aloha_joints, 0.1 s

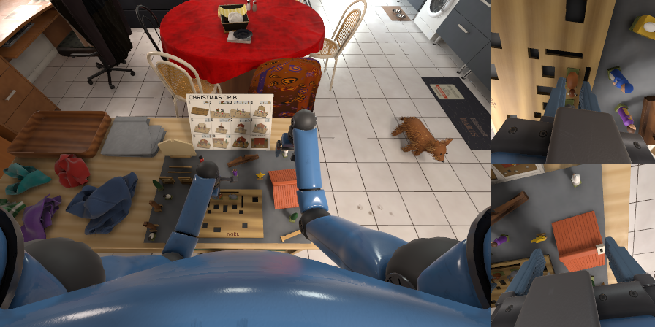R joints -4 18 97 0 -109 4, 553 -186 210, 10 0 -99, 0 -100 0, 94. L joints -14 -1 97 0 -96 100, 422 131 76, 1 0 -100, 100 -6 1, 24. Torso joints 801. Base. Head 0 60. Camera 97 0 910, 50 0 -87, 0 -100 0
[-0.241, -0.018, 1.698, 0.001, -1.670, 1.747, 0.26, -0.064, 0.313, 1.695, -0.004, -1.903, 0.063, 1.00, 0.801, 0.000, 0.000, 0.000, -0.001, 1.046]

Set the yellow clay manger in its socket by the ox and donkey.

[-0.215, 0.004, 1.725, 0.004, -1.723, 1.536, 0.36, -0.064, 0.314, 1.693, -0.004, -1.902, 0.063, 1.00, 0.801, 0.000, 0.000, 0.000, -0.002, 1.046]
